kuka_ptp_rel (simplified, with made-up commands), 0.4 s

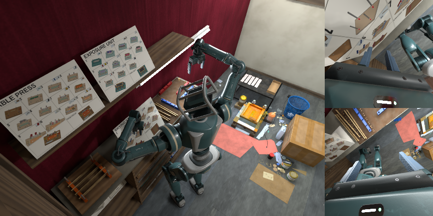R joints 163 36 -130 85 -38 108 -143, 372 -237 498, 0 0 -100, 0 -100 0, 110. L joints 84 85 -73 134 -82 99 10, 301 325 194, 0 0 -100, -64 -77 0, 38. Torso joints 428. Base. Camera -540 623 1430, 57 -35 -74, -54 -84 -1

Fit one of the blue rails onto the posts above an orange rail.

R: PTP_REL {A1 0.06, A2 -0.15, A3 0.06, A4 0.03, A5 0.10, A6 -0.01, A7 0.14}
L: PTP_REL {A1 -0.03, A2 0.27, A3 -0.02, A4 0.02, A5 0.00, A6 -0.13, A7 -0.24}
SET_base({forward 12.1, left -41.3, turn_left -0.01})
